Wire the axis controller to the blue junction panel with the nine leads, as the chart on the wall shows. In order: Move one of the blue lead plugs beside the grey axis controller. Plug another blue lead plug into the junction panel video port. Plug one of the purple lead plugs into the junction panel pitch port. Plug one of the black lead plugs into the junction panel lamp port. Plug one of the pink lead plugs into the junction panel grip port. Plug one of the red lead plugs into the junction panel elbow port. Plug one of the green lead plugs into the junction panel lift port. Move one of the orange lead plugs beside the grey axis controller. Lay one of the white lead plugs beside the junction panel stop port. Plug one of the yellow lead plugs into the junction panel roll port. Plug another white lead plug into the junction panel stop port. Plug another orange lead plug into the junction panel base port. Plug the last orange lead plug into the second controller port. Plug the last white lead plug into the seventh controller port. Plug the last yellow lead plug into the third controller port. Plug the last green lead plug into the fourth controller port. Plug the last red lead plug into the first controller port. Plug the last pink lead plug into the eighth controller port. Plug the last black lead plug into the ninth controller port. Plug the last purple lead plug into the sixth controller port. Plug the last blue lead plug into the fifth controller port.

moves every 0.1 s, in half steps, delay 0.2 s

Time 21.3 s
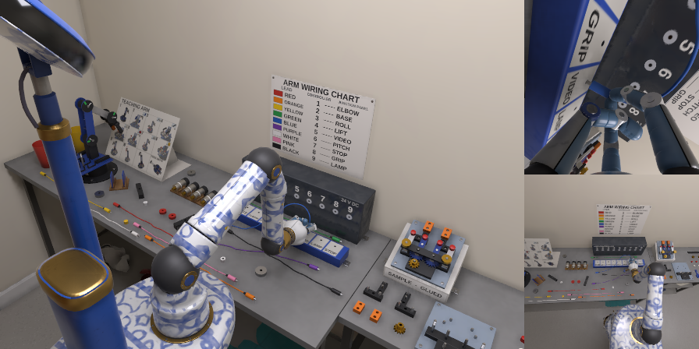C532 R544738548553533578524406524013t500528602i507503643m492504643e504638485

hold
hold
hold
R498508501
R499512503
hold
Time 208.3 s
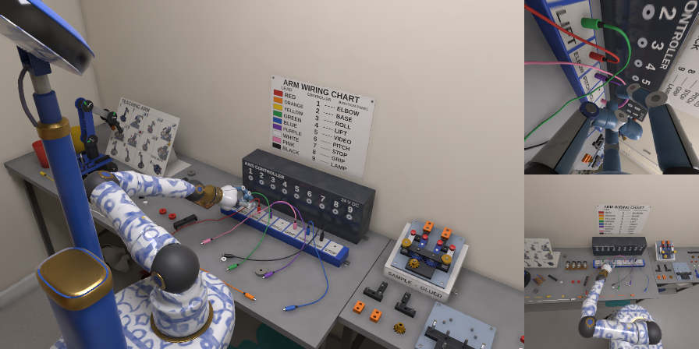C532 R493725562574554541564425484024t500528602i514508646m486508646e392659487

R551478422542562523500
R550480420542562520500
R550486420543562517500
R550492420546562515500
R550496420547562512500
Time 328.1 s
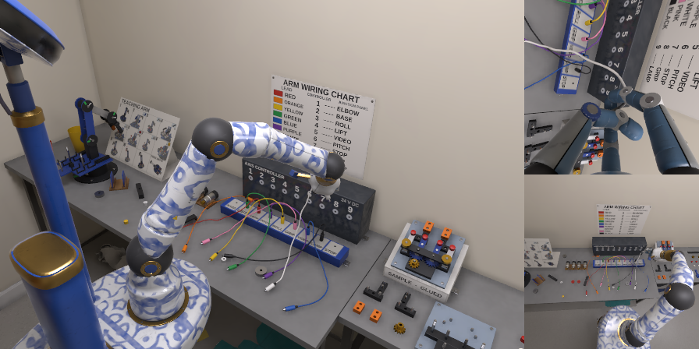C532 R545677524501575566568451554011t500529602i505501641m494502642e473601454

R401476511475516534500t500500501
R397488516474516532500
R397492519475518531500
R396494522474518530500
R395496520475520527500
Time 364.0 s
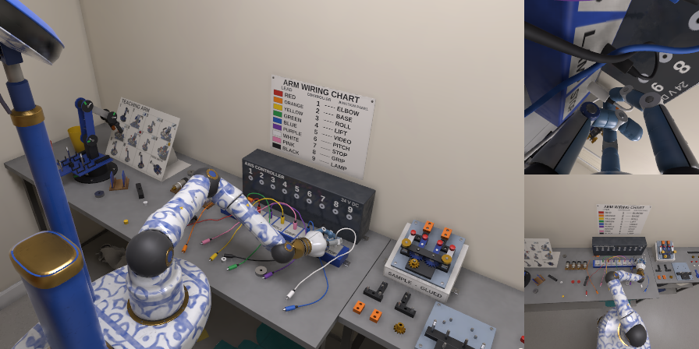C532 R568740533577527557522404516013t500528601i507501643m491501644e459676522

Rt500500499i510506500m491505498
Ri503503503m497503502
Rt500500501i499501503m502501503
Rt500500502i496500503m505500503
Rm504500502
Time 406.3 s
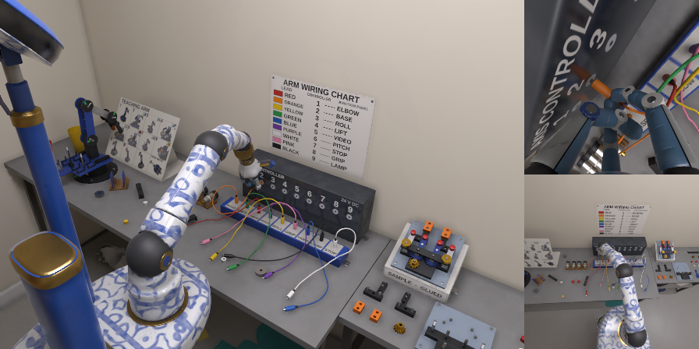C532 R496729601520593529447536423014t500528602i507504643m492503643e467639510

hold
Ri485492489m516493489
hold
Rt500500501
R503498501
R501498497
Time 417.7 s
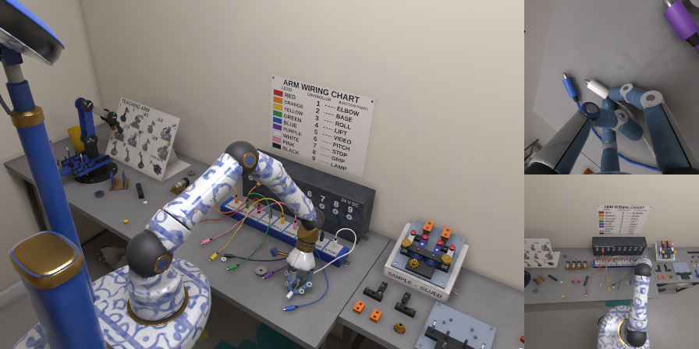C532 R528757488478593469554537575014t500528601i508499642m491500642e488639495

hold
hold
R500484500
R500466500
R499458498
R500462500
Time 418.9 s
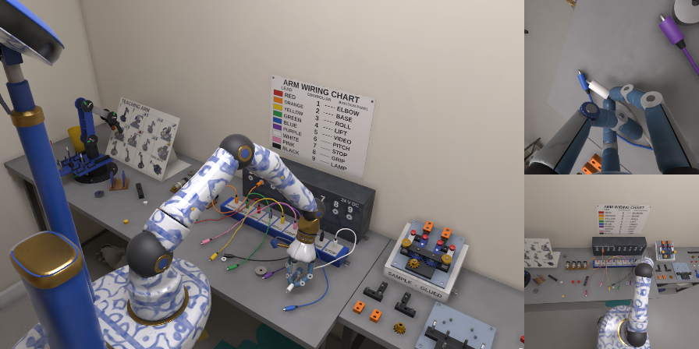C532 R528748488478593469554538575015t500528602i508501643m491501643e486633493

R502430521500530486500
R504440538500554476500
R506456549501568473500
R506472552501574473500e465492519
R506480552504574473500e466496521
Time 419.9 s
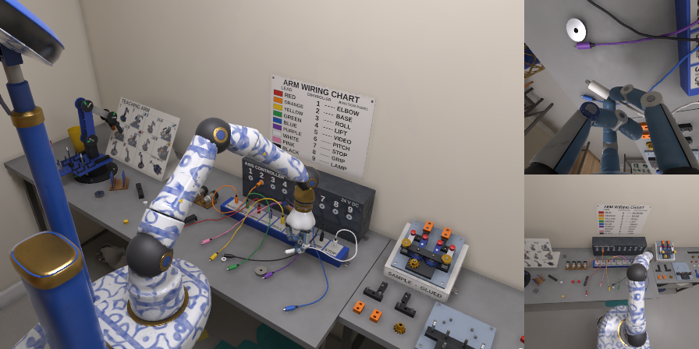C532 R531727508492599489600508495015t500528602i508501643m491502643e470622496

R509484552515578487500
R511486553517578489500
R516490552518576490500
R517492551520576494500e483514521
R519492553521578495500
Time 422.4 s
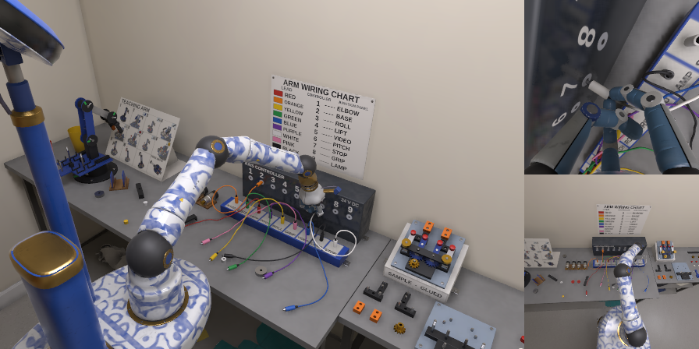C532 R552730560524593529441537428015t500528602i508501643m491502643e467644513

R507498510
hold
hold
R504500509
R507500514
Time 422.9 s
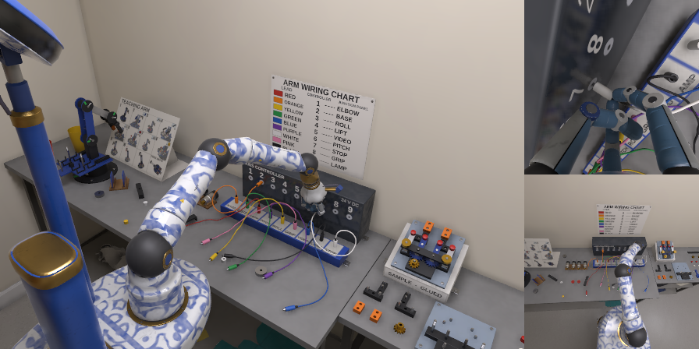C532 R554729561524593528440537429017t500528602i508505644m491507644e468646513

R511500517
R512500518
R512500518
R510500515
R510502515
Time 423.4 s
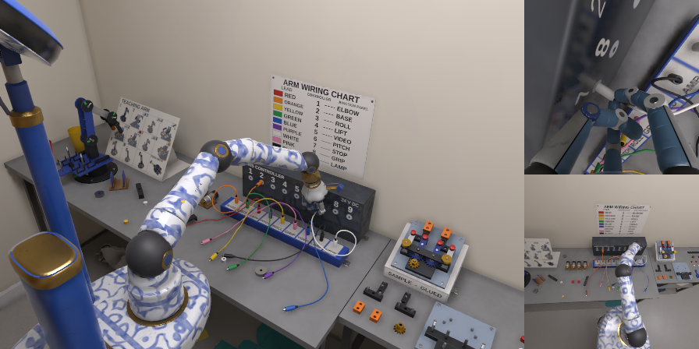C532 R555729563524593528440537429020t500528602i508509644m491510644e470648513

R506502513
R501504504e493504504
R496504498
R494504494m513490492
R494502494i485493491m513494492
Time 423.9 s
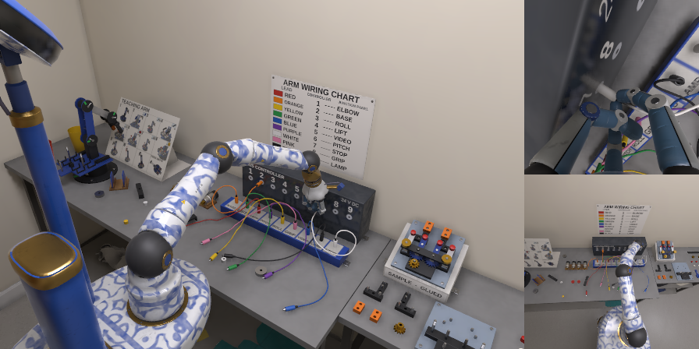C532 R555728563524593528440537429020t500528602i508509644m491510644e469648513

Ri484496491m512497493
Rt500500499m512499494
R500500500
hold
Ri502502499m495504499
Ri509505499m491505499
Rt500500501i509505499m491505499
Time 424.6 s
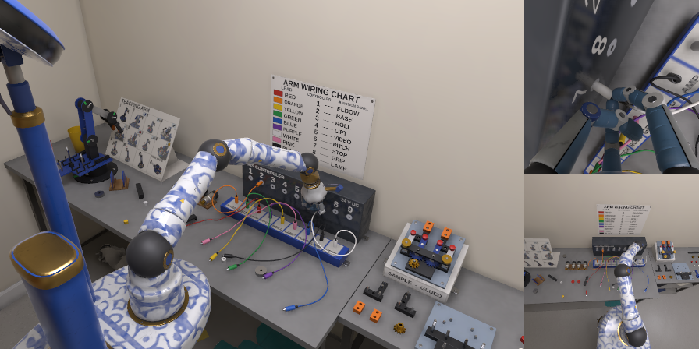C532 R554729562524593529441538429016t500528601i508504644m491506644e468647513

Ri510506499m493504500
Ri502501502m500500502
Ri498499503m503497503
Ri494497502m505496502
Ri496498502m503497502
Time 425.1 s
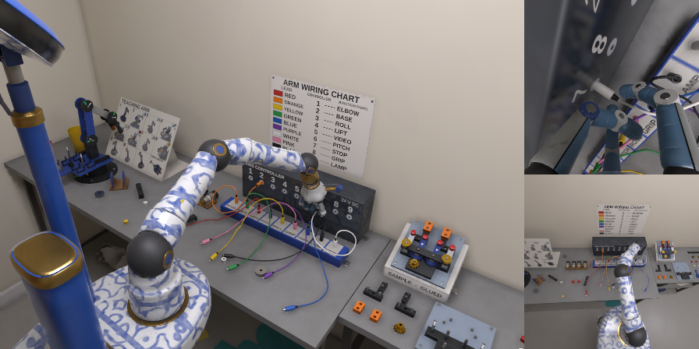C532 R554729562524593529441538429030t500528602i518510644m483511644e468647513

hold
hold
hold
hold
hold
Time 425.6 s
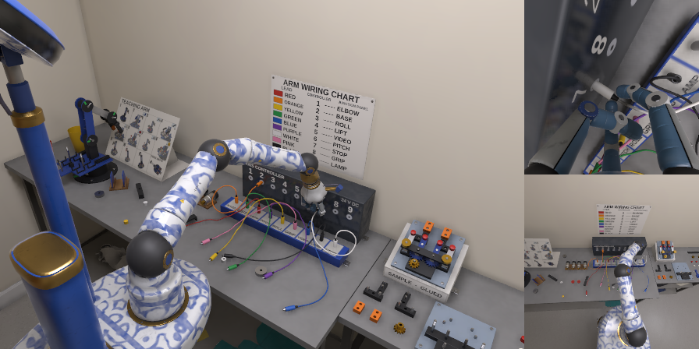C532 R554729562524593529441538429024t500528602i514508646m486508646e468647513

R488476486
R472452473497496499500
R450452466492484498500
R437466468486468497500
R432480474478450496500
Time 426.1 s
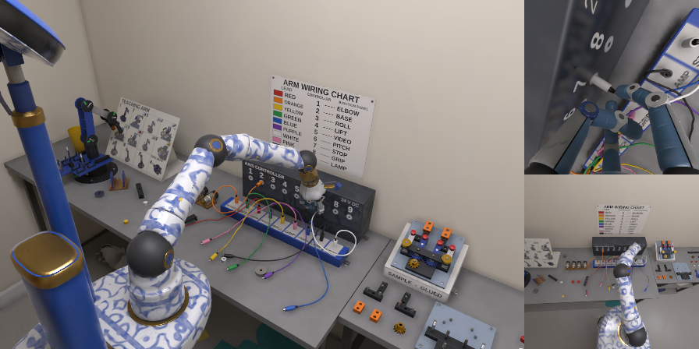C532 R550722558524593528443537427024t500528602i513508646m486508646e462638512

R431490479471436496500
R430496482469430497500
R433500483473428499500e469478494
R436502483474426501500
R436502483475426502500
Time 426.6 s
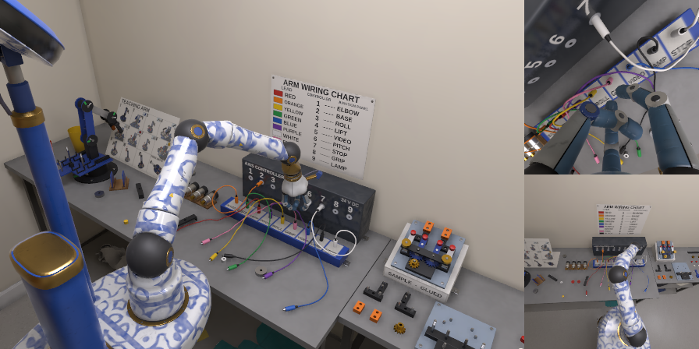C532 R533719552517597519486522404024t500528602i513508646m486508646e453629509

R434504481476428504500
R433508483477426506500
R436510483480426509500
R437512482482426510500
R436512483483426511500
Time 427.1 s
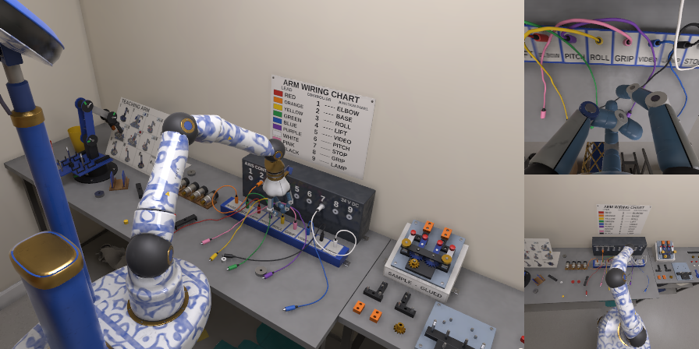C532 R513720546506600505559500419024t500528602i513508646m486508646e446622506

R436514483484428516500e491494497
R438518484487428516500
R438522484488428518500
R440522483489428519500
R441522484491428523500
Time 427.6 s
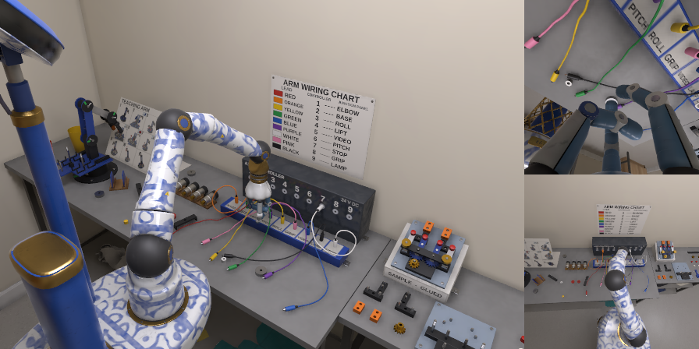C532 R495725541496600492597502477024t500528602i513508646m486508646e444619504

R441524484492428524500
R441526484495430525500
R441528484496430527500
R443532483497432528500
R444546485499440527500
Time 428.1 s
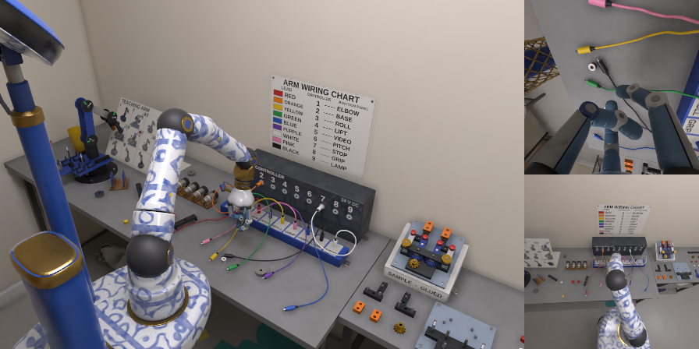C532 R478732536485597478587523544024t500528602i513508646m486508646e445619504

R449560486500450524500e507532524
R467564491500470514500
R488556496502490506500
R499532498
R500508500500500500500
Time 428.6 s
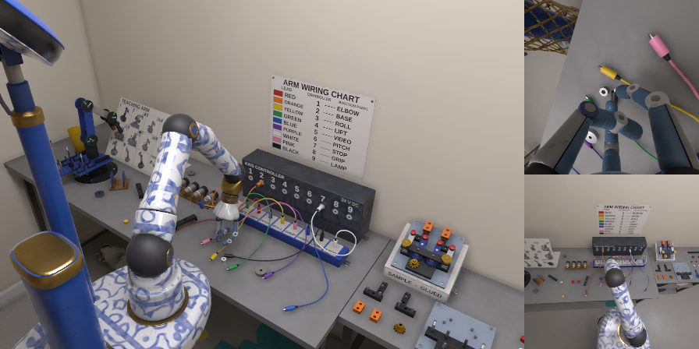C532 R465746532479593469554537576024t500528602i513508646m486508646e448627509

hold
hold
R488516496500492500500
R474532493500484500500
R479536495500488500500
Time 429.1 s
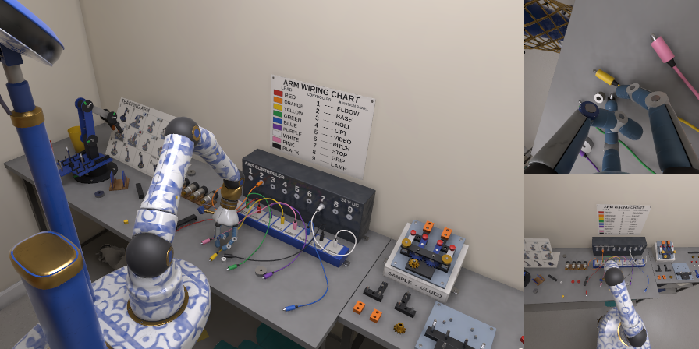C532 R465749532479593469553537576024t500528602i513508646m486508646e447629511

R491532494
R498518497
Ri502504503m499504503
Ri504508505m498507504
Ri504510505m497510505
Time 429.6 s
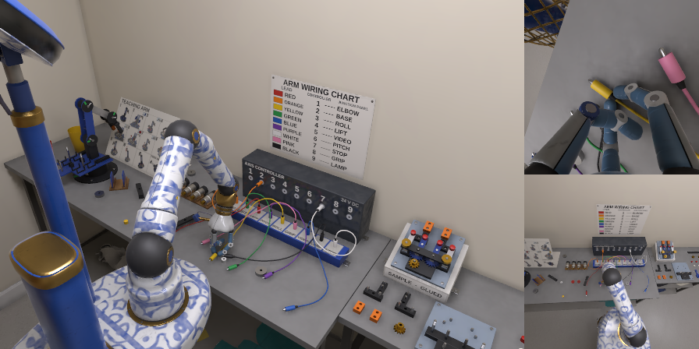C532 R461755531481593468547537580020t500528602i512504644m488504645e447631513

Ri505513505m496513505
Rt500500499i496506503m505507503
Ri481492488m519493488
hold
R498512497i485494490m515495490
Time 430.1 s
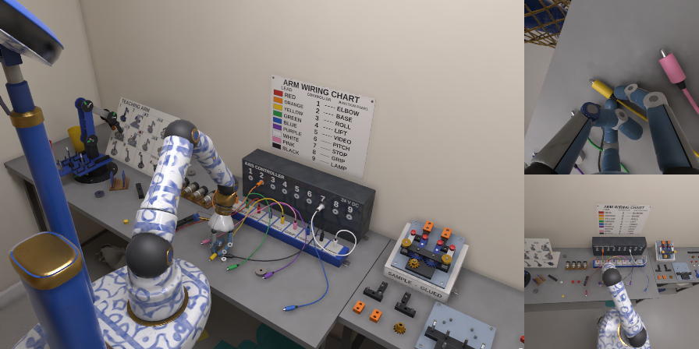C532 R461755531481593468547537580019t500528602i510505646m490505646e446631512

Ri487500493m513500493
Rt500500501i487502494m513502494
hold
hold
hold
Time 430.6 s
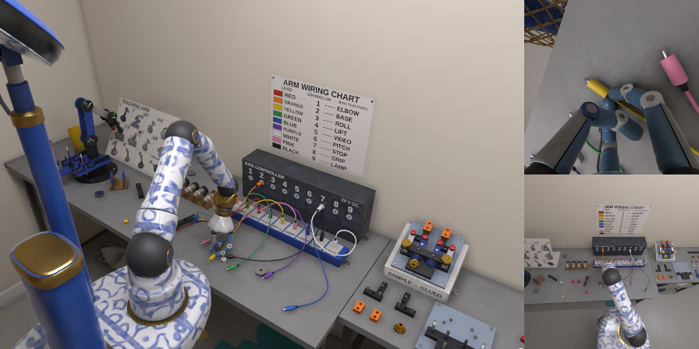C532 R461756531481593468547538580014t500528602i508500643m492500643e447632513

hold
hold
hold
R500484500
R500466500
R500460500
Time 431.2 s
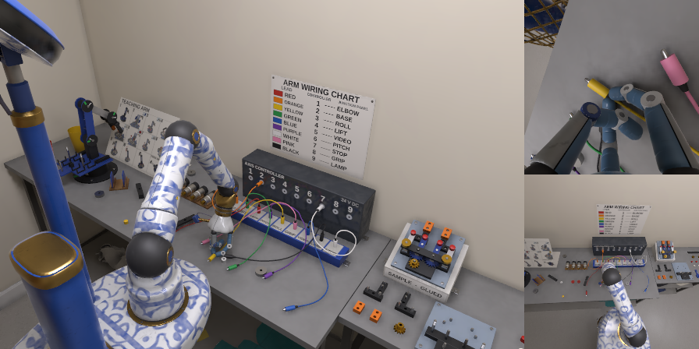C532 R461756531481593467547538580014t500528602i508501643m491501643e446631512

R500464500
R500478500500500500500
hold
R502498499
hold
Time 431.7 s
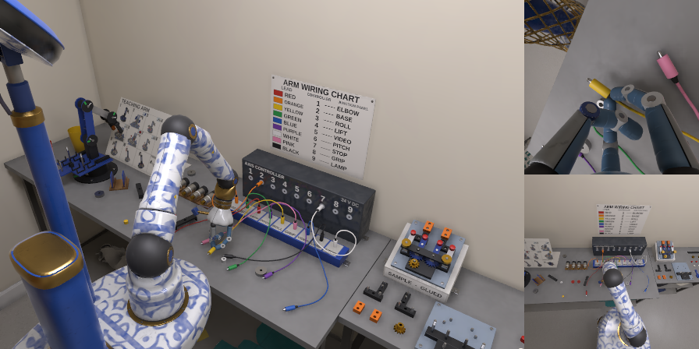C532 R461748531481593468547537580015t500528602i508502643m491502643e445626509

hold
hold
R500466500
R501430502501506497500
R508408502502524492500
R515398504502544484500
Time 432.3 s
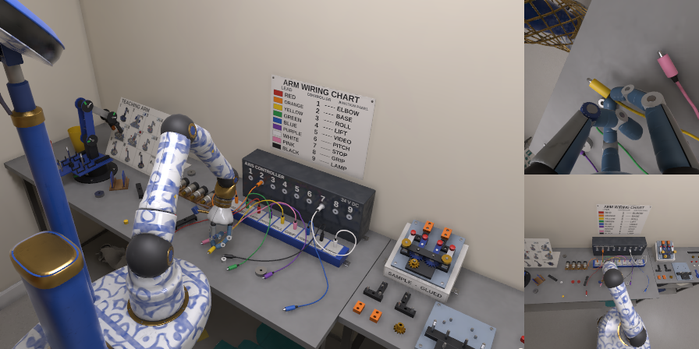C532 R461742531481593468548537580015t500528602i508502643m491502643e444621505

R522404507503562479500e473448449
R526416509504574478500e473456453
R529424514505576479500
R533428521508578483500
R536432529507578486500
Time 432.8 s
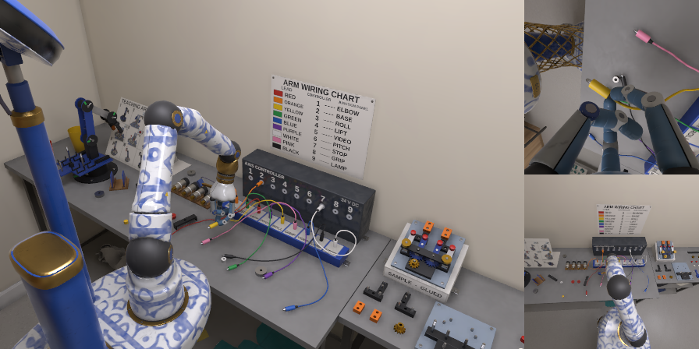C532 R467717533484597481587523544015t500528602i508502643m491502643e438607491

R538438535507578488500
R542446541509578492500
R544452548510578493500
R545462552509578496500
R546470558512578499500
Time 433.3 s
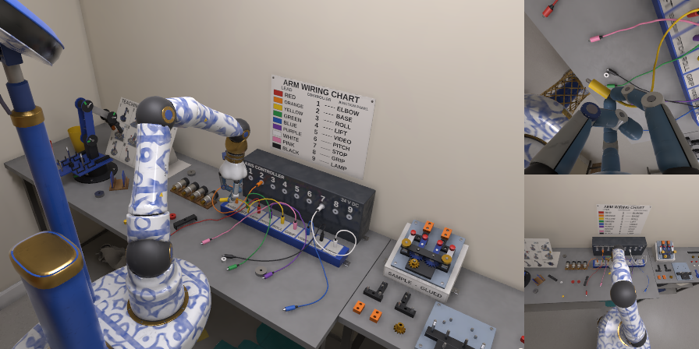C532 R478700543487599500595512472015t500528602i508502643m491502643e437604487

R549478561514580503500
R547490562513580505500e506530537
R545506564513578508500
R541522564514576510500
R536538558516576513500
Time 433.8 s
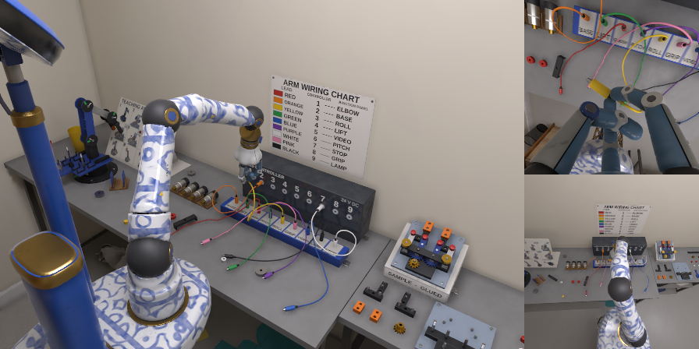C532 R490694561491598518550520416015t500528602i508502643m491502643e440612497

R530554552518576517500
R522566543518576519500
R513574534517574522500
R510582529517570522500
R511584531517562522500e508538530
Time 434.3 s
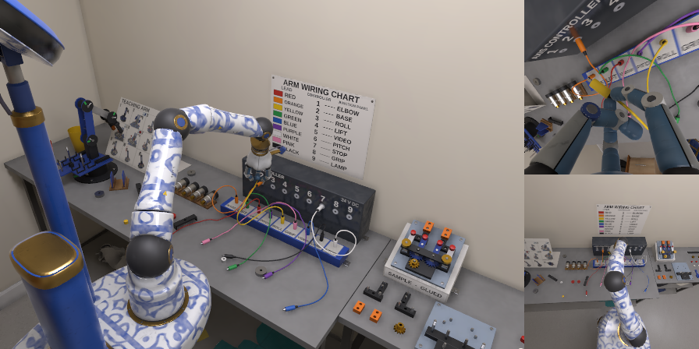C532 R499707576495593536477534409015t500528602i508502643m492502643e443621506

R516574535513542515500
R520562537506524508500
R523548535
R521534532503502501500
R512518518
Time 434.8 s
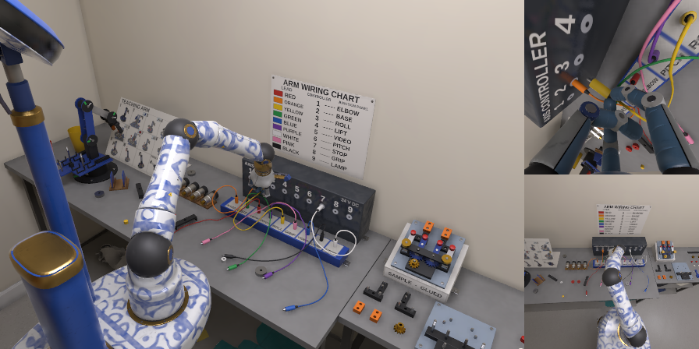C532 R503726586498589546437535430015t500528602i508502643m492502643e448634514

hold
R500500500
hold
hold
R504502509502500499500
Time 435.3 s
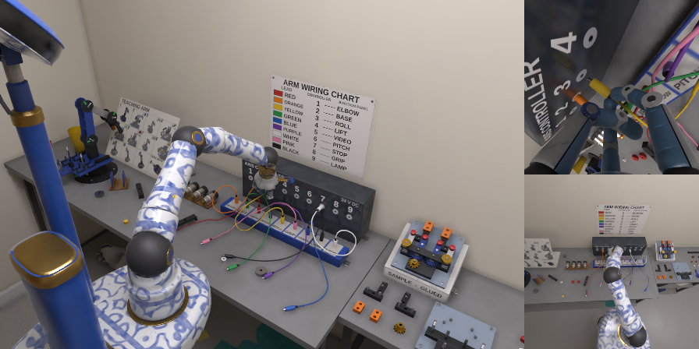C532 R506729589498588547437535431015t500528602i508502643m492502643e450637515

R507500517503500498500
R508500516
R508496512
R509496510i486497492m514497492
R512496511t500500499i485494491m515495491
